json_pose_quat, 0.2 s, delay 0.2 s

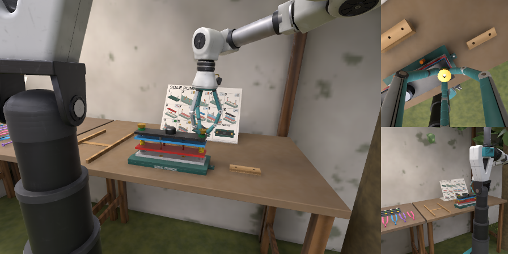R 310 -324 146, 0 0 -100, -95 -31 0, 25, tips 0 -19 199, 16 10 199, -17 10 199. Base. Camera -338 -275 351, 96 -1 -29, 0 -100 4
{"arm": {"position": [0.310, -0.324, 0.146], "rotation": [0.001, -0.811, 0.586, 0.000], "gripper": 0.025, "thumb": [0.000, -0.019, 0.199], "index": [0.016, 0.010, 0.199], "middle": [-0.017, 0.010, 0.199]}, "base": [0.000, 0.000, 0.000]}

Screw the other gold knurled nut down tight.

{"arm": {"position": [0.310, -0.324, 0.147], "rotation": [0.001, -0.387, 0.922, 0.000], "gripper": 0.010, "thumb": [0.000, -0.007, 0.195], "index": [0.002, 0.001, 0.194], "middle": [-0.005, -0.002, 0.194]}}
